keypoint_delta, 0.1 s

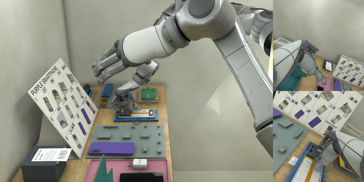R -77 623 1352, -4 99 -12, -100 -3 5, 26, tips 15 21 122, 17 80 124, 7 47 72, -11 45 64. L -38 212 721, -33 62 71, 89 -5 46, 104, tips 9 10 133, 25 -112 135, 7 -113 135, -11 -113 131. Base. Camera 653, -1 36 93, 100 4 0

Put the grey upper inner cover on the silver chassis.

R499502500486499500516500498t500504499i500496499m500500500r500499500 L500500500500500500500500500 B500500500
